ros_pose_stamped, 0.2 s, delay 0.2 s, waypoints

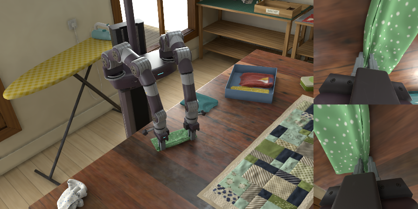R 460 -104 15, -2 0 -100, 100 -4 -2, 16. L 478 85 15, -3 0 -100, -100 4 3, 16. Base. Camera 1683 -638 1214, -76 33 -56, 45 89 -9
right_pose: {position: {x: 0.4604, y: -0.1035, z: 0.0147}, orientation: {x: -0.722, y: -0.692, z: 0.007, w: 0.010}}
right_gripper: {position: 0.0162}
left_pose: {position: {x: 0.4778, y: 0.0850, z: 0.0146}, orientation: {x: 0.691, y: -0.722, z: -0.009, w: 0.011}}
left_gripper: {position: 0.0160}
base: {forward: 0.0000, left: 0.0000, turn_left: 0.000}

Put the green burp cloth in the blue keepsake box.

right_pose: {position: {x: 0.4532, y: -0.1044, z: 0.0127}, orientation: {x: -0.722, y: -0.692, z: 0.007, w: 0.010}}
right_gripper: {position: 0.0065}
left_pose: {position: {x: 0.4715, y: 0.0859, z: 0.0126}, orientation: {x: 0.691, y: -0.722, z: -0.010, w: 0.011}}
left_gripper: {position: 0.0061}
base: {forward: 0.0002, left: 0.0000, turn_left: 0.000}
